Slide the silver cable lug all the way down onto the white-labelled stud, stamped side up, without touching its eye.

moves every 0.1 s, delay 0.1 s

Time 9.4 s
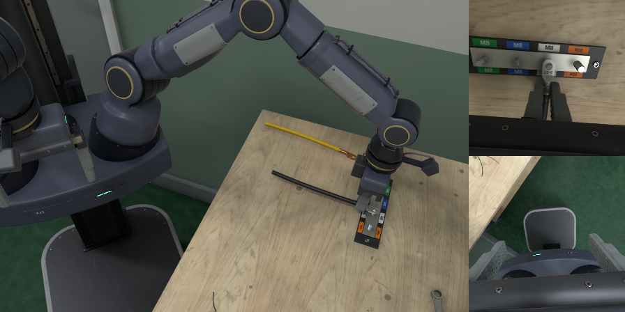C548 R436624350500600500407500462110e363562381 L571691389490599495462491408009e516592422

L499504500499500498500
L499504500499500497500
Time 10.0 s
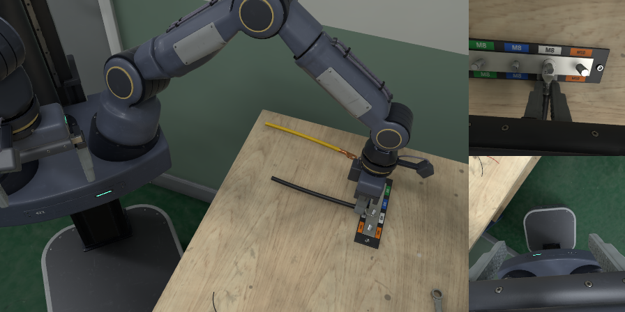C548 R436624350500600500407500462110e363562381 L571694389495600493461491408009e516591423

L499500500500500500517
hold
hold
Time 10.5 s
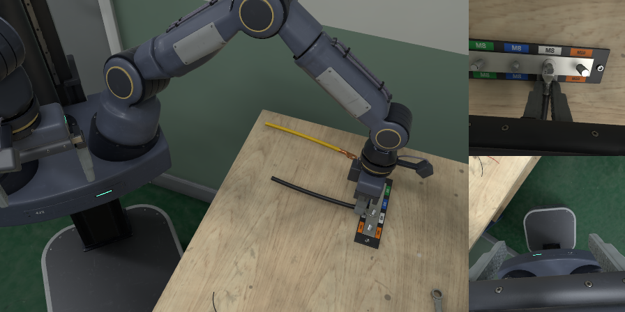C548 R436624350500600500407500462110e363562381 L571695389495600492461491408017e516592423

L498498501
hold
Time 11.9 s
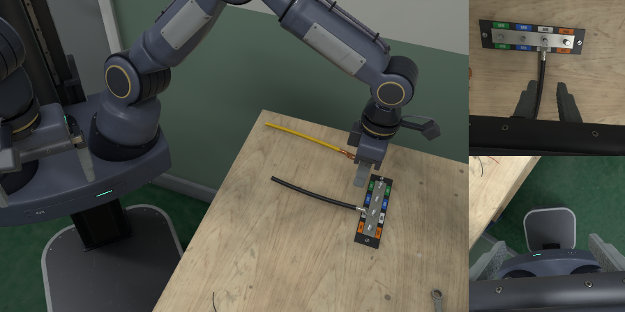C548 R436624350500600500407500462110e363562381 L567670391495600493461491408026e506579429

hold
hold
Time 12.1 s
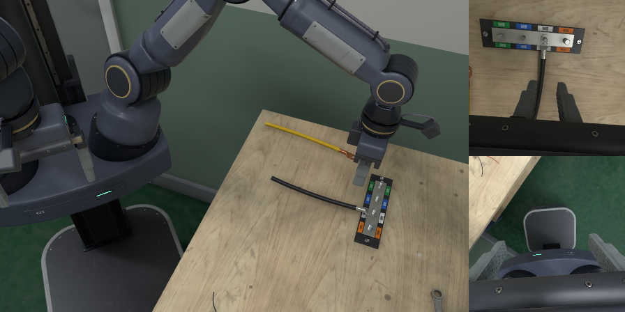C548 R436624350500600500407500462110e363562381 L566670391495600493461491408026e506579429

hold
hold
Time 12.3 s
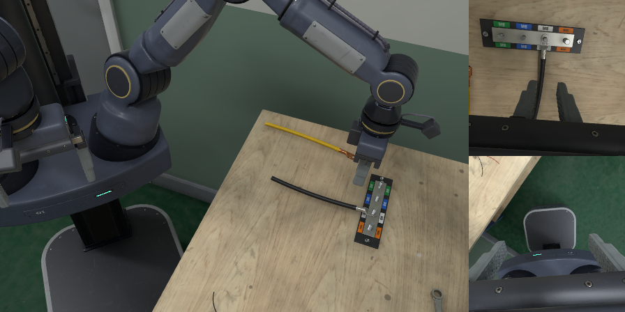C548 R436624350500600500407500462110e363562381 L566670391495600493461491408026e506579429

hold
hold
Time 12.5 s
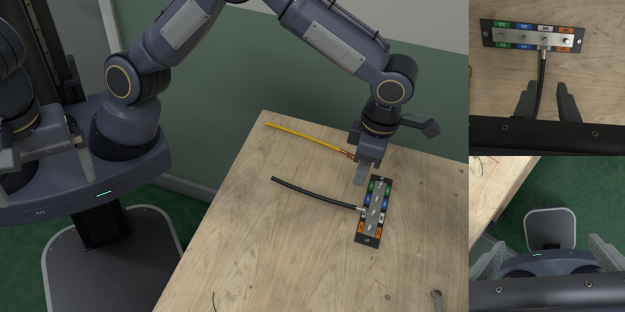C548 R436624350500600500407500462110e363562381 L566670391495600493461491408026e506579429

hold
hold
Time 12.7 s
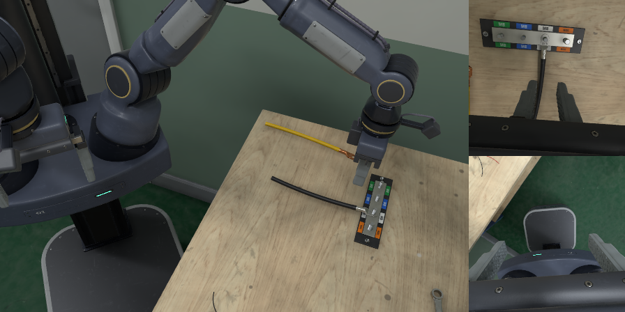C548 R436624350500600500407500462110e363562381 L566670391495600493461491408026e506579429

done
